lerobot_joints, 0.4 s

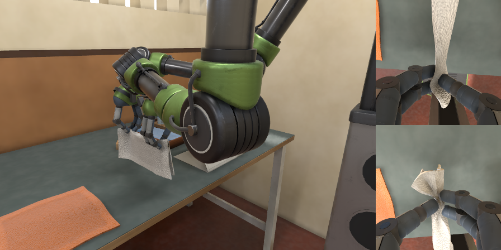R joints -22 23 76 36 -80 117, 572 49 173, 0 0 -100, -9 -100 0, 1, tips 0 -8 142, 12 10 144, -12 10 144. L joints -15 -6 112 40 -96 107, 404 65 173, 0 0 -100, -9 -100 0, 0, tips 0 8 142, 12 -9 144, -12 -9 145. Torso joints 773. Base. Camera -106 513 448, 63 -71 -31, -75 -66 0
{"right_j1.pos": -22.3, "right_j2.pos": 22.6, "right_j3.pos": 76.0, "right_j4.pos": 35.6, "right_j5.pos": -79.7, "right_j6.pos": 116.8, "right_grip.pos": 1, "right_thumb_x.pos": 0.0, "right_thumb_y.pos": -8.1, "right_thumb_z.pos": 141.7, "right_index_x.pos": 11.5, "right_index_y.pos": 10.1, "right_index_z.pos": 144.4, "right_middle_x.pos": -11.5, "right_middle_y.pos": 10.4, "right_middle_z.pos": 144.2, "left_j1.pos": -14.6, "left_j2.pos": -5.8, "left_j3.pos": 111.9, "left_j4.pos": 39.7, "left_j5.pos": -96.3, "left_j6.pos": 107.3, "left_grip.pos": 0, "left_thumb_x.pos": 0.0, "left_thumb_y.pos": 7.8, "left_thumb_z.pos": 141.5, "left_index_x.pos": 11.5, "left_index_y.pos": -9.0, "left_index_z.pos": 144.3, "left_middle_x.pos": -11.5, "left_middle_y.pos": -9.2, "left_middle_z.pos": 144.5, "t1.pos": 773.4, "forward.pos": 0.0, "left.pos": 0.0, "turn_left.pos": 0.0}

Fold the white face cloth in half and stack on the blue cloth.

{"right_j1.pos": -22.1, "right_j2.pos": 22.9, "right_j3.pos": 75.4, "right_j4.pos": 35.8, "right_j5.pos": -79.6, "right_j6.pos": 116.5, "right_grip.pos": 0, "right_thumb_x.pos": 0.0, "right_thumb_y.pos": 5.9, "right_thumb_z.pos": 134.6, "right_index_x.pos": 11.5, "right_index_y.pos": -2.5, "right_index_z.pos": 139.5, "right_middle_x.pos": -11.5, "right_middle_y.pos": -1.9, "right_middle_z.pos": 139.1, "left_j1.pos": -14.7, "left_j2.pos": -5.5, "left_j3.pos": 111.4, "left_j4.pos": 39.7, "left_j5.pos": -96.2, "left_j6.pos": 107.3, "left_grip.pos": 0, "left_thumb_x.pos": 0.0, "left_thumb_y.pos": -6.2, "left_thumb_z.pos": 134.5, "left_index_x.pos": 11.5, "left_index_y.pos": 2.9, "left_index_z.pos": 139.1, "left_middle_x.pos": -11.5, "left_middle_y.pos": 3.2, "left_middle_z.pos": 139.2, "t1.pos": 773.4, "forward.pos": 5.0, "left.pos": -3.0, "turn_left.pos": 0.0}
